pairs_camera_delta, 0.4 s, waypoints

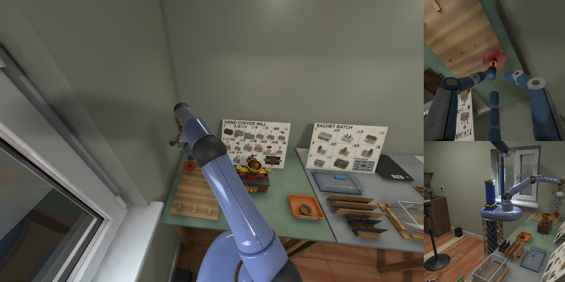R -137 51 821, -1 75 67, -41 -61 68, 40, tips 0 -27 147, 24 14 147, -25 15 147. Base. Head 0 42. Camera 784, 0 -74 -67

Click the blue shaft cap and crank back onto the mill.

position x=+6 y=+25 z=+20 rotation rx=+0.5 ry=-2.4 rz=+2.8 grip=-18 thumb thumb_x=+0 thumb_y=+11 thumb_z=+0 index index_x=-8 index_y=-4 index_z=+0 middle middle_x=+8 middle_y=-5 middle_z=+0 | base forward=+0 left=+0 turn_left=+0.0 | head pan=-0.1 tilt=-0.1
